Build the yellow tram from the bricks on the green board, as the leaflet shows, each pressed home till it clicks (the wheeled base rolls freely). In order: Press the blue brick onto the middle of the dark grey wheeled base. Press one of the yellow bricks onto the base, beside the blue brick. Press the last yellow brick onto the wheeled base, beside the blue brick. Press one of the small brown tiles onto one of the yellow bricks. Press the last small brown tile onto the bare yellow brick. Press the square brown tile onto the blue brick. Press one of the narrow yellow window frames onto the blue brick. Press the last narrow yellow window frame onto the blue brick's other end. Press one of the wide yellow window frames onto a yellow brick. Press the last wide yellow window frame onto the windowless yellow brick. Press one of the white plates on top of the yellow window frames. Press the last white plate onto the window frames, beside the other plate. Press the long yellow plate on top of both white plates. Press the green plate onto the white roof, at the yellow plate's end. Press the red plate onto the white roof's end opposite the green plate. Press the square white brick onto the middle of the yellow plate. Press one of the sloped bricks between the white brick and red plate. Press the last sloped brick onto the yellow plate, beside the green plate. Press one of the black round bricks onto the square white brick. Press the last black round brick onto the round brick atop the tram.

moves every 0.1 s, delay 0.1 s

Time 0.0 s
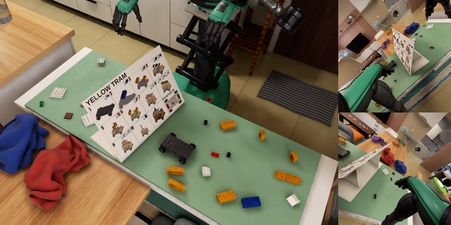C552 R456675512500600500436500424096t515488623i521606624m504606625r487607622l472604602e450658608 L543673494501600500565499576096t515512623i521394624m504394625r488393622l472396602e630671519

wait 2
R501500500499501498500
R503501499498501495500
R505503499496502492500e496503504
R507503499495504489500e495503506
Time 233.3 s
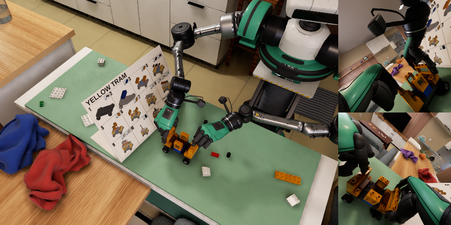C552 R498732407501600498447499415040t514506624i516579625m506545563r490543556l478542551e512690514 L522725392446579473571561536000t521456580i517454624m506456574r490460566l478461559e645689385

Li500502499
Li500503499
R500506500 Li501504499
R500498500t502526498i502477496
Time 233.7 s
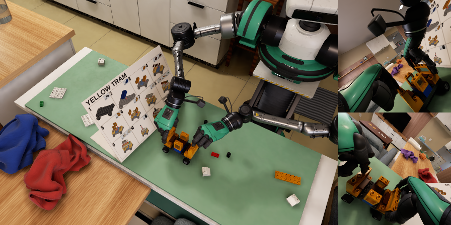C552 R498732407501600499447499415040t514506624i516579625m506545563r490543556l478542551e512690514 L522725392446579473571561536000t521456580i517454624m506456574r490460566l478461559e645689385

R500495500t501512500i501489499 Li501506498
R501496500500499500500t500499500i500499500 Li500503498
R501497500t500499500i500501500
Rt500498500i500501500 Li500500499
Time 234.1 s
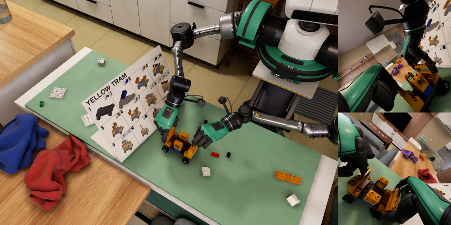C552 R498731407501600499448500415043t515505624i516581625m506545563r490543556l478542551e512689514 L521725392446579473571561536000t521456580i518455623m506456574r490460566l478461559e645689385

Rt500498500i500501500
Rt500497500i500502500 Li500502499
Rt500497500i500509500m500499504r500499502l500499501 Li500504499
Rt500499500i499508500m500500506r500498506l501497503 Li499500500
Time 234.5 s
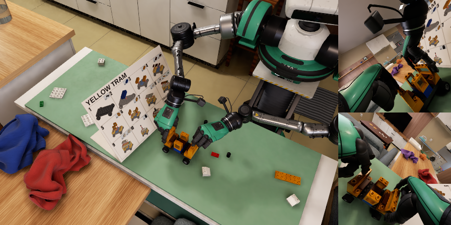C552 R498731407501600499448500415048t515501624i516584625m506544564r490542556l478542551e512689514 L521725392446579473571561536000t521456580i518454623m506456574r490460566l478461559e645689385

Rt500502500m500500506r500499505l501499504 Li501506498
Ri500501500m500500506r500501505l501499503 Li501505498
R500497500t500503500m500499505r500499504l500500502 L500500500i501505498
R500491500m500499504r500499505l501499505 L500498500i501507497
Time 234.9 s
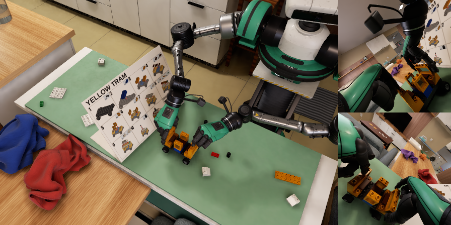C552 R498731407501600499448500415048t514503624i515589625m506544572r490541562l478540555e512689514 L521725392446580473571561536000t521456580i518455623m506456574r490460566l478461559e645689385

R500487500 L500493500
R500486500 L500487500
R500486500t501501500 L502482499i499497502
R500486500 L506480497500499499500i499493503
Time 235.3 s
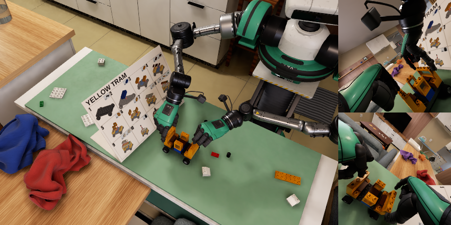C552 R498725407501600499448500415047t515504624i515589625m506543574r490540566l479539559e512688513 L521720392446580473571561536000t521456580i519460621m506456574r490460566l478461559e645687384

R501484500 L513478491502496496500i499493503e508481492
R503481501 L522474485504494493500i499495502e513474489
R506474504 L530472481505493492500e519473488
R511465506 L534472478505492491500e523475489
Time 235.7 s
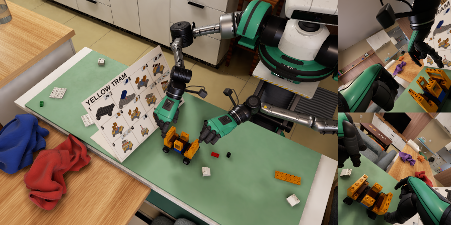C552 R499716408501600499448500415047t515504624i515589625m506543574r490540566l479539559e511686513 L530710386455585473572553545000t521456580i517452624m506456574r490460566l478461559e651677380

R515458508 L536472477505492491500e524476491
R517456510 L536472476506492491500e524477493
R518456510 L536472476507491491500e522478495
R518456510501500500500 L535473476507491491500e522480496
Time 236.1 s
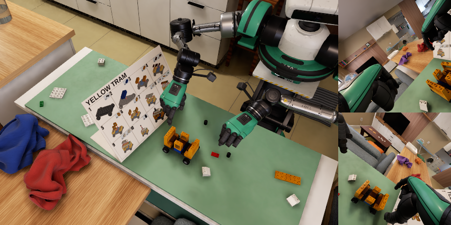C552 R506698412500600499448499415047t515504624i515589625m506543574r490540566l479539559e510681512 L546698376469592476572539558000t521456580i517452625m506456574r490460566l478461559e662668377

R518456510 L535473476507492491500e522483497
R518456510 L536473475507492492500e520482499
R518458510 L536473475507491492500
R516462509 L536473476508491492500
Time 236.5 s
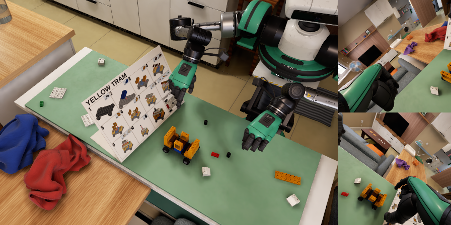C552 R514679416500600500448500415047t515504624i515589625m506543574r490540566l479539559e510675508 L562687365483597483567524570000t521456580i517452625m506456574r490460566l478461559e671660376

R512470507 L536473476508492492500
R508478505 L535473475508492493500
R505487502 L533475476508492494500
L530478479507493494500
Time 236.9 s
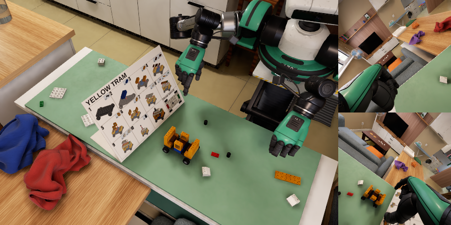C552 R518669418500600500448500415047t515504624i515589625m506543574r490540566l479539559e509672504 L578675355495600494560508580000t521456580i517452625m506456574r490460566l478461559e677656377

L524482483505494495500e506490502
Re500498502 L517487488504496496500e504491502
L510493493503497498500
L504496498
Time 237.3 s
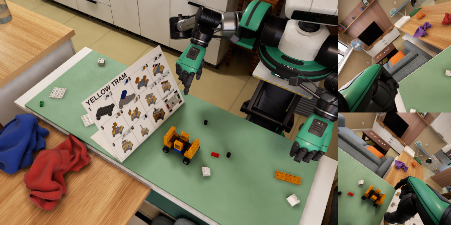C552 R518669418500600500448500415047t515504624i515589625m506543574r490540566l479539559e509671504 L586669350500600500555500584000t521456580i517452625m506456574r490460566l478461559e679652378

hold
hold
hold
hold
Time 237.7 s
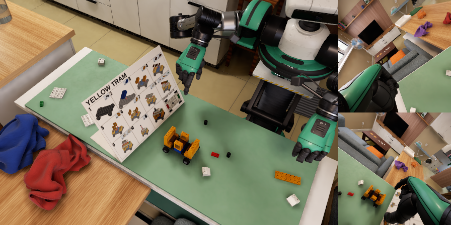C552 R518669418500600500448500415047t515504624i515589625m506543574r490540566l479539559e509671505 L586670350500600501554499584000t521456580i517452625m506456574r490460566l478461559e679653377

Li500499500
Lt500500510i499490503
Lt498510531i498470504
Lt495535543i497457503
Lt495554532i499451497l501500500
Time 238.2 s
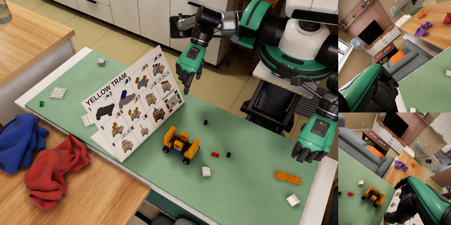C552 R518669418500600500448500415047t515504624i515589625m506543574r490540566l479539559e509671505 L586670350500600500554500584000t520459600i516437628m506456574r490460566l478461559e679653377

Lt497543515
Lt499526500
Lt499510498
hold
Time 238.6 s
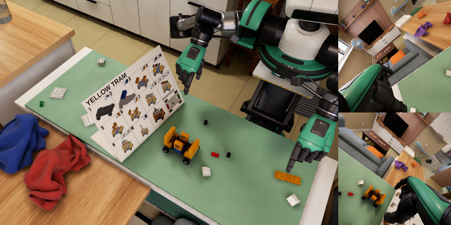C552 R518669418500600500448500415047t515504624i515589625m506543574r490540566l479539559e509671505 L586670350500600500554500584068t516508624i515395624m506456574r490460566l479461559e679653377

hold
hold
B500498500
B500494500
B500489500
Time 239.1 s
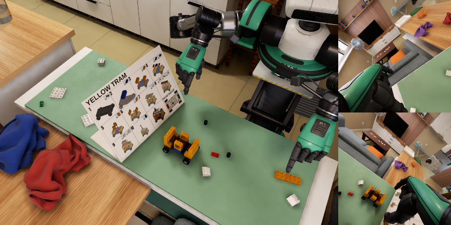C552 R517669418500600500448500415047t515504624i515589625m506543574r490540566l479539559e509671505 L586670350500600501554500584072t515512623i515395624m506456574r490460566l479461559e679653378

B500484500
R498500502 B500480500
L499499501 B500476500
B500472500
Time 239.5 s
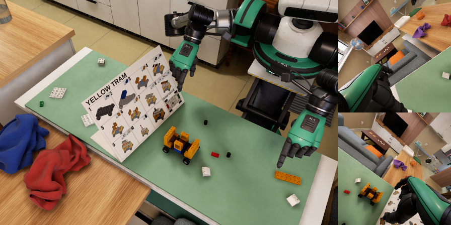C552 R510669423500600500448500415047t515504624i515589625m506543574r490540566l479539559e502671510 L579670355500600501554500584072t515512623i515395624m506456574r490460566l479461559e672653382

B500468500
B500465501
B500461501
B500457500
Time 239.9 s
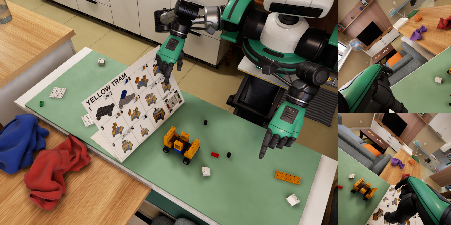C552 R497669431500600500448500414047t515504624i515589625m506543574r490540566l479539559e489671518 L566670363500600501554500584072t515512623i515395624m506456574r490460566l479461559e659653391

B500454500
B500451500
B500448500
B500445500
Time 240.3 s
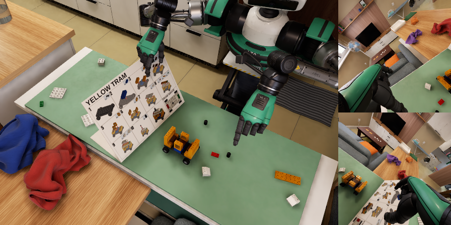C552 R480669443500600500448500415047t515504624i515589625m506543574r490540566l479539559e471671529 L549670374500600501554500584072t515512623i515395624m506456574r490460566l479461559e641653402

B500443501
B500441501
B500439500
B500437500
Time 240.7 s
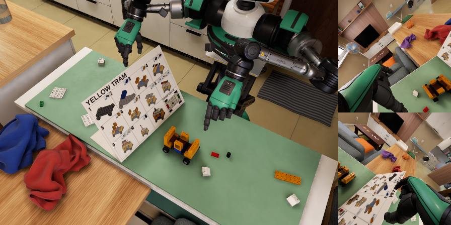C552 R458669456500600500448500414047t515504624i515589625m506543574r490540566l479539559e450671543 L527670388500600501554500584072t515512623i515395624m506456574r490460566l479461559e620653416

B500436500
B500435500
B500434500
B500434501
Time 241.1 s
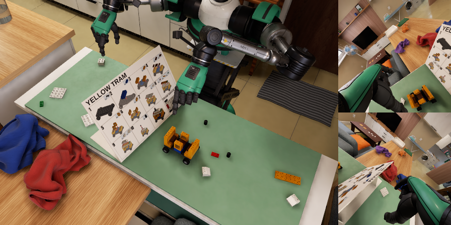C552 R434669471500600500448500414047t515504624i515589625m506543574r490540566l479539559e426671558 L503670403500600500554500584072t515512623i515395624m506456574r490460566l479461559e596653431

B500434501
B500433500
B500433500
B500434501
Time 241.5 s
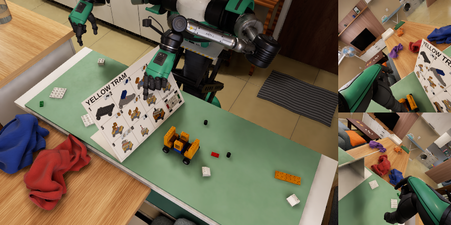C552 R410669487500600500448500414047t515504624i515589625m506543574r490540566l479539559e401671573 L479670419500600500554500584072t515512623i515395624m506456574r490460566l479461559e572653447

B500436501
B500437500
B500438500
B500440500
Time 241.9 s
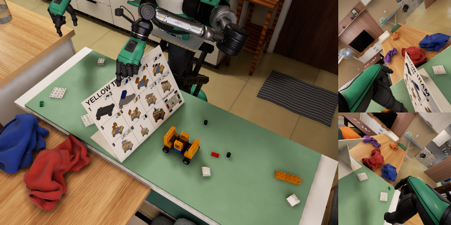C552 R387669501500600500449500414047t515504624i515589625m506543574r490540566l479539559e378671588 L456670434500600500554500584072t515512623i515395624m506456574r490460566l479461559e549653462

B500442500
B500444500
B500446501
B500449501
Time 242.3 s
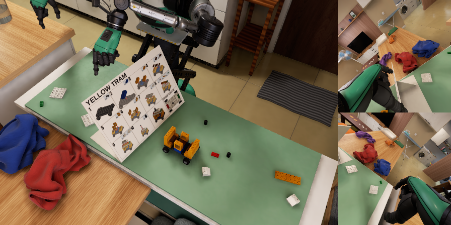C552 R366669515500600500449500414047t515504624i515589625m506543574r490540566l479539559e357671601 L435669447500600500554500584072t515512623i515395624m506456574r490460566l479461559e528653475

B500453500
B500456500
B500459500
B500462500
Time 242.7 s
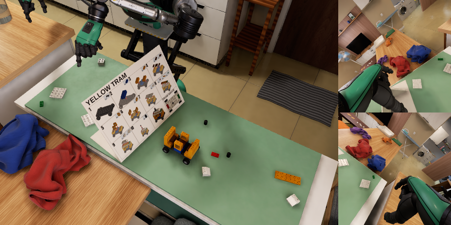C552 R350669525500600500449500414047t515504624i515589625m506543574r490540566l479539559e341671611 L419669457500600500554500584072t515512623i515395624m506456574r490460566l479461559e512653485

B500467500
B500470500
B500474500
B500478501
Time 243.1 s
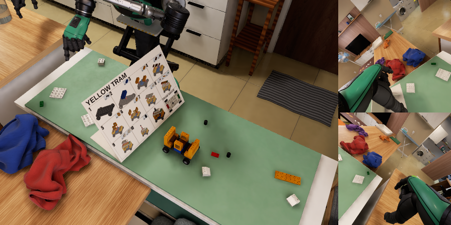C552 R338669532500600500449500414047t515504624i515589625m506543574r490540566l479539559e330671618 L408669464500600500554500584072t515512623i515395624m506456574r490460566l479461559e501653492

B500483501
B500487500
B500491499
hold
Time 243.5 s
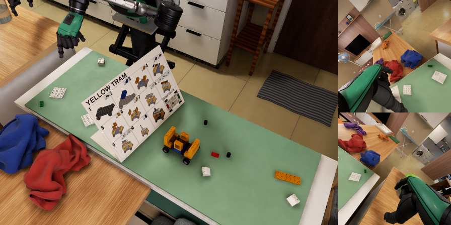C552 R333669535500600500449500414047t515504624i515589625m506543574r490540566l479539559e325671621 L403669468500600500554500584072t515512623i515395624m506456574r490460566l479461559e496653496

hold
hold
hold
hold
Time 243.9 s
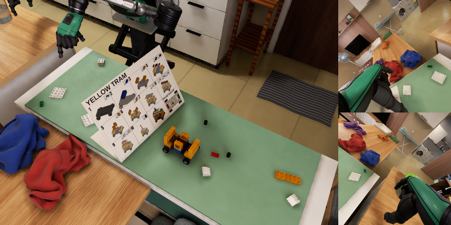C552 R334669535500600500449500414047t515504624i515589625m506543574r490540566l479539559e324671621 L403670467500600500554500584072t515512623i515395624m506456574r490460566l479461559e496653496

hold
L490500497500497500500t500497501i500503501
L480501493500494500500t500492501i500508501
L467501489500491499500t500489501i500511501
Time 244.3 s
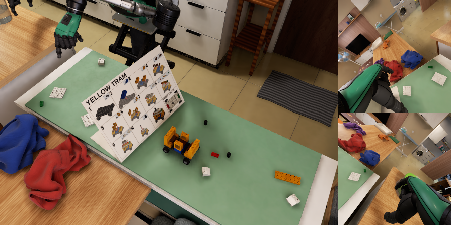C552 R333669535500600500449500414047t515504624i515589625m506543574r490540566l479539559e324671622 L399670466500600501550499587067t515509624i515398625m506456574r490460566l479461559e491652496

L458501486499489499500t500488501i500512500
L451502485499487499500t500493500i499505500
L450503484499486499500t500495500i500504499
L457506484499488499500i500504500
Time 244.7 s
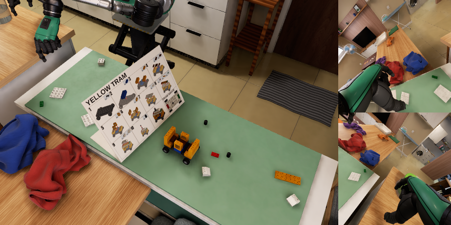C552 R333669535500600500449500414047t515504624i515589625m506543574r490540566l479539559e324671621 L379671459502600501533499594050t515498624i515409625m506456574r490460566l479461559e466649501

L465509485499490499500t501491500i501512499m500500498r500500498l500499499
L472512485499490500500t500498499i500501500m501500500r500500499l501500500
L487525485499488500500t500501499i500497499m500500501r500500501
L503539484498486499500m500500501r500500501l500500501
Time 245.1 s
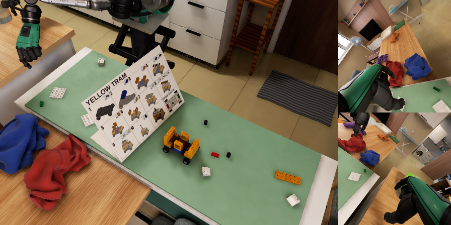C552 R333669535500600500449500414047t515504624i515589625m506543574r490540566l479539559e324671621 L368677453504600501518499598044t515494624i515414625m507457574r490460565l479461559e446650512

L518545485499486499500e513518485
L528543488499486499500t499501500e524516477
L532542490500486499500t499500500e527517479
L532543492500486499500
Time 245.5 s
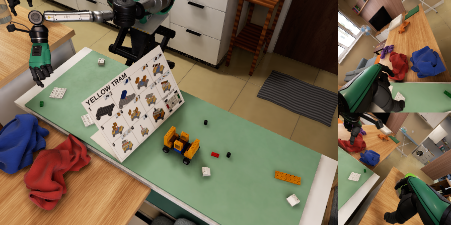C552 R333669535500600500449500414047t515504624i515589625m506543574r490540566l479539559e324672621 L378696447505600500497500600048t515496624i515411624m506456574r490460566l478461560e454658505

L531541492500486498500
L531543492501486498500
L531542492501486498500
L531542492501486499500
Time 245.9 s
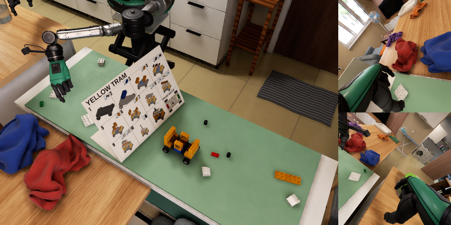C552 R333669535500600500449500414047t515504624i515589625m506543574r490540566l479539559e324671622 L392715444507600502476500597048t514496624i515411624m506456574r490460566l478461560e462667500

L531542492501486499500e512516494
L530542492500486498500
L525540493500487498500
L519536494501489499500
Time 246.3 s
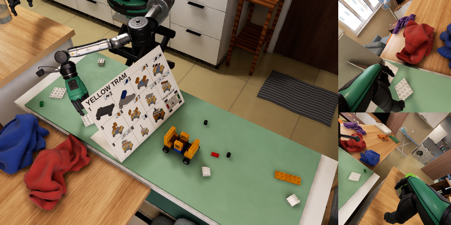C552 R333669535500600500449500414047t515504624i515589625m506543574r490540566l479539559e324671621 L404733441508600504456500590048t514496624i515411624m506456574r490460566l478461560e467674498

L512528496501493499500
L505520499500497499500
L501510501
hold
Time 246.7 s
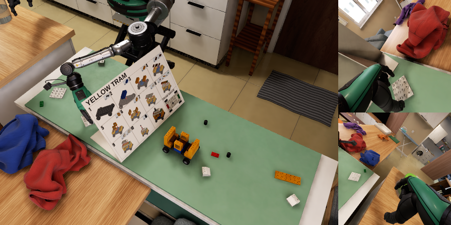C552 R333669535500600500449500414047t515504624i515589625m506543574r490540566l479539559e324671621 L408742440509599505450500587048t514496624i515411624m506456574r490460566l478461560e466679499

L500499500
hold
L500500500
L500502501
L501504502500501501500
L501505502
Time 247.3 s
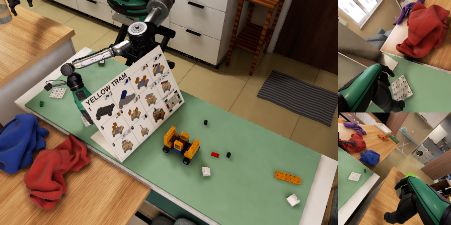C552 R333669535500600500449500414047t515504624i515589625m506543574r490540566l479539559e324671621 L408743440509599505451500587048t514496624i515411624m506456574r490460566l478461560e467679499

L500505501
L500504500
L500504500
L500503500
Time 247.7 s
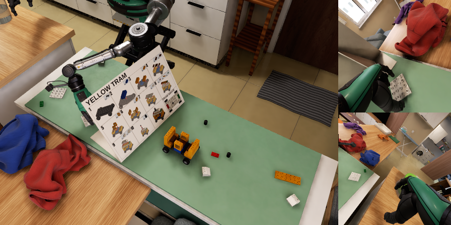C552 R333669535500600500449500414047t515504624i515589625m506543574r490540566l479539559e324671621 L408745440508600505451500587048t514496624i515411624m506456574r490460566l478461560e467680499

L500503501
L500502500
L500502500
L500502500
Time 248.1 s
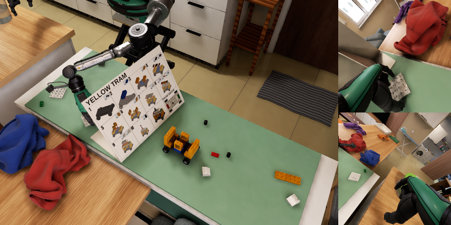C552 R333669535500600500449500414047t515504624i515589625m506543574r490540566l479539559e324671621 L408746441508600505451500587048t514496624i515411624m506456574r490460566l478461560e466681499

L500502500
L500502500
hold
L500500500
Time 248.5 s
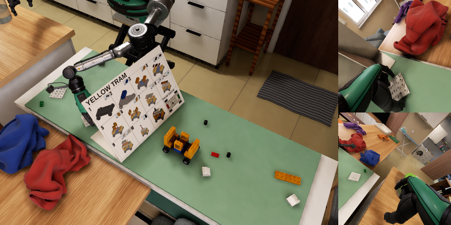C552 R333669535500600500449500414047t515504624i515589625m506543574r490540566l479539559e324671621 L408747441508600505451500587048t514496624i515411624m506456574r490460566l478461560e466681499

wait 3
L501500500i500500501
hold
hold
L501502500
L501504500t501499499i500502496
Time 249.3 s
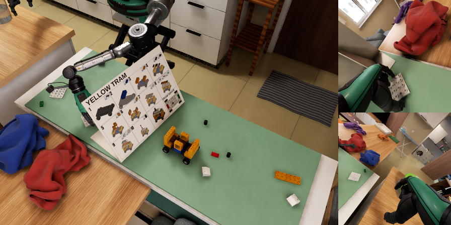C552 R333669535500600500449500414047t515504624i515589625m506543574r490540566l479539559e324671621 L408747440508600505451500587047t514496624i515411625m506456574r490460566l478461560e466681499

L501506500t501495493i500504493
L500508500i500505492
L501508500t501495493i500504492
L501507499t501493491i500504492
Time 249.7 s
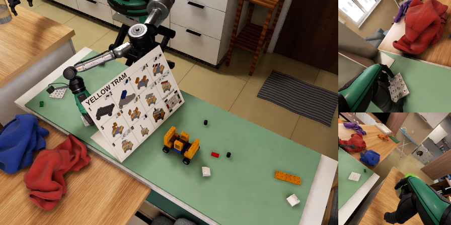C552 R333669536500600500449500414047t515504624i515589625m506543574r490540566l479539559e324671622 L407749441508600505452499587041t514493617i515417616m506456574r490460566l478461560e466682499

Lt501493491i500504492
Lt500497499i500502500
Lt500496503i501505503m500500498r500500498l501500499
Lm500500497r500500497l501500497
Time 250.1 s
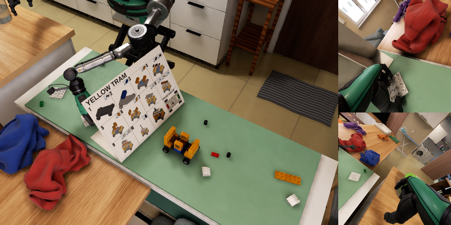C552 R333669535500600500449500414047t515504624i515589625m506543574r490540566l479539559e324671621 L407749440508600505451500587036t515489612i515419612m506456574r490460566l479461560e466682500

L501501500m500500497
L501501500t500495500i500503500m500500497r500500497
L501498500t500494498i500505498m500500497r500499498l500499498
L501494500t500493498m500500497r500499498
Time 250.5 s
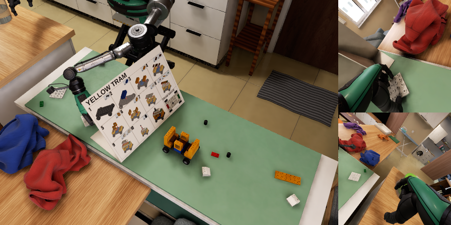C552 R333669535500600500449500414047t515504624i515589625m506543574r490540566l479539559e324671621 L408748440508600505451500587035t515488614i515420614m506456570r490460562l479461556e466682499

L500489501i501506498m500500497r500499498l500499498
L500487501t500492499i501507498r500499498l500500498
L500491500i501509498m500500498r500499498l500500498
L500497500t500491499m500499498r500499498
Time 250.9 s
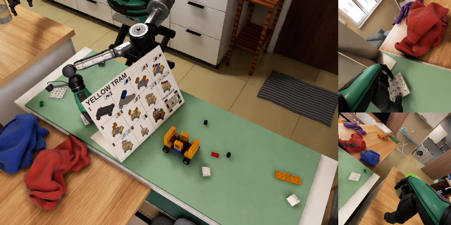C552 R333669535500600500449500414047t515504624i515589625m506543574r490540566l479539559e324671621 L408744440508600505451500587035t515488613i515420613m506456567r490458560l479460554e467680499

Lt500490498i501510498m500499498r499499498l500499498
Lt501489498m500499498r499499498
L500498500t501488498i502511497m500500498r500499498
L498490500500501500500
L496479500500502500500
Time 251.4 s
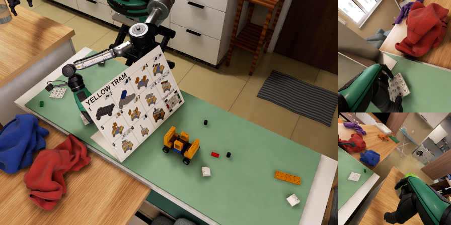C552 R333669535500600500449500414047t515504624i515589625m506543574r490540566l479539559e324671621 L408744440508600505451500587036t515488613i515420613m506455564r490457557l478459552e467680499

L491467499500504500500
L486458497500506501500m500499499r499500499l500499499
L482452497500507501500e489476502
L480450497500508501500
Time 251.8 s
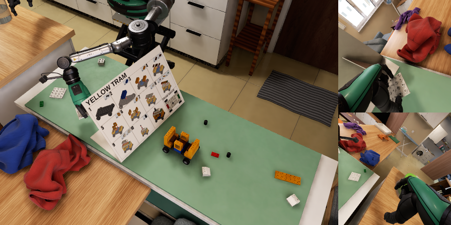C552 R333669535500600500449500414047t515504624i515589625m506543574r490540566l479539559e324671621 L403729439508600505457499591036t515488613i516420613m506455563r490457557l478458551e465672499

L479450497500508501500
L479450497500508501500
L481450496499508501500
L483450495499508501500
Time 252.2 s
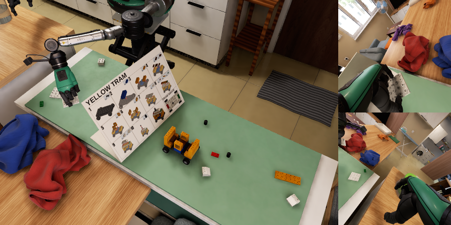C552 R333669535500600500449500414047t515504624i515589625m506543574r490540566l479539559e324671621 L394707438507600504469499595036t515488613i516420613m506454563r489457556l478458551e457662503

L488449493500508501500
L495449490500508500500
L509452486499507501500
L522457483499507501500
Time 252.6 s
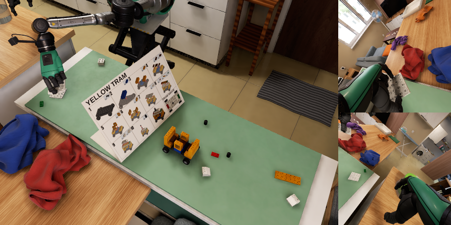C552 R333669535500600500449500414047t515504624i515589625m506543574r490540566l479539559e324671621 L390685434507600503480498598036t515488613i516420613m506454563r489457556l478458551e448652510

L536466479500508501500
L544476479500508501500e550490475
L549484479500508501500
L550489481500508501500
